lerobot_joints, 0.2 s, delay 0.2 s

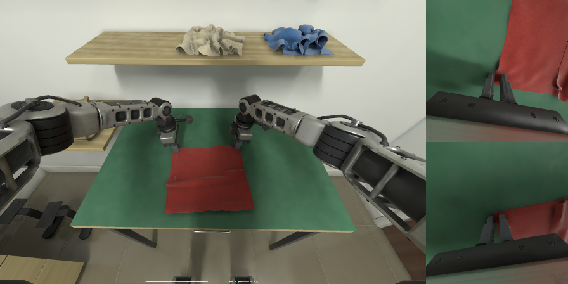R joints 63 11 -79 43 74 -73 117, 550 -103 814, -3 11 -99, -100 -8 2, 12. L joints 73 22 -105 56 95 -62 -54, 534 155 814, -2 -10 -99, -100 -5 3, 13. Torso joints 482. Base. Head 0 50. Camera 116 0 1351, 64 0 -77, 0 -100 0
{"right_j1.pos": 63.0, "right_j2.pos": 11.0, "right_j3.pos": -78.8, "right_j4.pos": 43.5, "right_j5.pos": 73.7, "right_j6.pos": -73.0, "right_j7.pos": 116.5, "right_grip.pos": 10, "left_j1.pos": 73.3, "left_j2.pos": 21.7, "left_j3.pos": -105.1, "left_j4.pos": 55.7, "left_j5.pos": 95.0, "left_j6.pos": -61.5, "left_j7.pos": -53.7, "left_grip.pos": 11, "t1.pos": 481.9, "forward.pos": 0.0, "left.pos": 0.0, "turn_left.pos": 0.0, "pan.pos": 0.1, "tilt.pos": 50.0}

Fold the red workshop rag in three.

{"right_j1.pos": 62.3, "right_j2.pos": 12.1, "right_j3.pos": -79.2, "right_j4.pos": 46.2, "right_j5.pos": 73.1, "right_j6.pos": -72.8, "right_j7.pos": 118.2, "right_grip.pos": 7, "left_j1.pos": 73.1, "left_j2.pos": 22.7, "left_j3.pos": -105.4, "left_j4.pos": 57.7, "left_j5.pos": 94.4, "left_j6.pos": -60.9, "left_j7.pos": -52.5, "left_grip.pos": 1, "t1.pos": 481.5, "forward.pos": -0.1, "left.pos": 0.0, "turn_left.pos": 0.0, "pan.pos": 0.1, "tilt.pos": 50.0}
